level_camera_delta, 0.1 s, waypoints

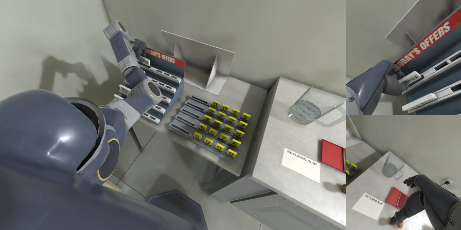R 543 351 157, 0 100 0, 53 0 85, 96, tips 15 -12 123, 21 106 124, 4 106 125, -13 107 122, -28 104 102. L -171 492 708, -5 99 10, -47 7 -88, 0, tips 16 -38 124, 17 -58 125, 7 -45 63, -10 -43 56, -22 -42 51. Base. Head 32 56. Camera 1470, 0 83 56, 100 0 0

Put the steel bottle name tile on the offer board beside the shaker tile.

R500500500500500500500 L503502498500500500501t501490497i501510497m500501501r500500500l500501501 B500500499 E499500
